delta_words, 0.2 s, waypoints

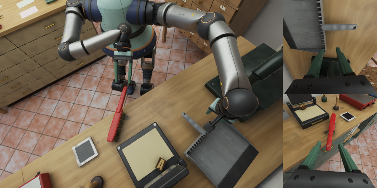R -138 553 336, -11 60 -79, -99 2 16, 55. L 250 546 145, 15 98 12, -71 2 71, 40. Camera 673, -8 90 42, 100 9 0

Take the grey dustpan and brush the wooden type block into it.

R right 3 down 7 away 1 tipaway 1 cw 2 tipleft 1 L right 19 down 2 near 6 cw 1 tipright 1
